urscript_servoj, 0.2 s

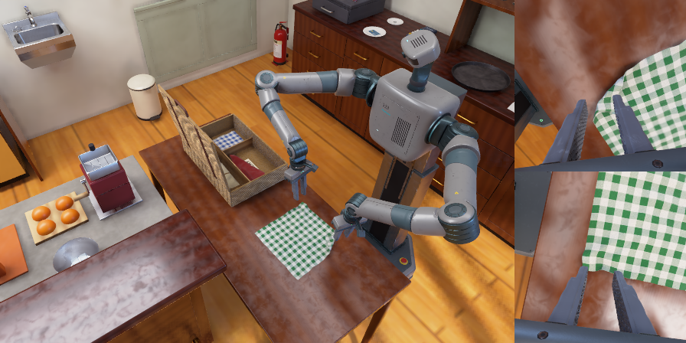R joints 93 38 -115 121 82 -61 167, 490 -137 93, -2 14 -99, 99 10 0, 36. L joints 98 37 -122 119 -92 54 154, 495 137 94, -5 -18 -98, 97 -26 0, 37. Torso joints 796. Base. Camera 1287 687 1403, -39 -58 -71, -82 58 -1
servoj([1.6247, 0.6657, -2.0071, 2.1065, 1.4287, -1.0618, 2.9184]) # right
rq_move(184) # right
servoj([1.7118, 0.6426, -2.1256, 2.0693, -1.6115, 0.9364, 2.6900]) # left
rq_move(181) # left
set_torso([0.796])
set_base([0.000, 0.000, 0.0000])

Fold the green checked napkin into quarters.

servoj([1.6726, 0.6260, -1.9852, 2.0121, 1.5238, -1.1089, 2.8650]) # right
rq_move(181) # right
servoj([1.7658, 0.5936, -2.1188, 1.9919, -1.5342, 0.9778, 2.6990]) # left
rq_move(177) # left
